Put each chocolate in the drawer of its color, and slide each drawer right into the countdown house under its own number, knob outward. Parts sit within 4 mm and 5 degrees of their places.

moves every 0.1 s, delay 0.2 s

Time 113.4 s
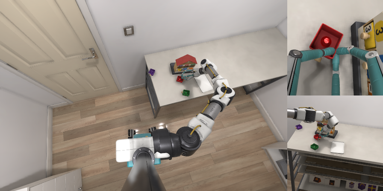C569 R596778407446582519535501594000t500493699i505504699m496504699e616672314

R504483495500513501500
R504484495500513502500
R505485495500513501500
R505486495501513501500
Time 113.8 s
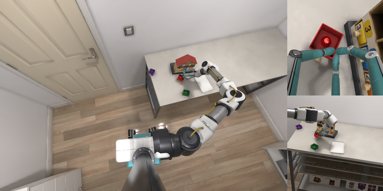C569 R597772407449582528548500588000t500493699i505504699m496504699e623667306

R506486495501514501500
R506486495501514502500e510489485
R506487495501513502500e509490485
R505487496502513502500
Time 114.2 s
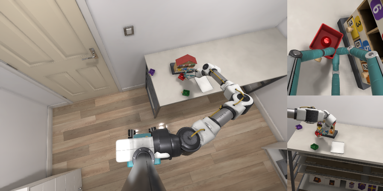C569 R600767406453581536561500579000t500493699i505504699m496504699e628663299

R505489496502513501500
R505488497502513501500
R505489497501512501500
R504489497502512501500
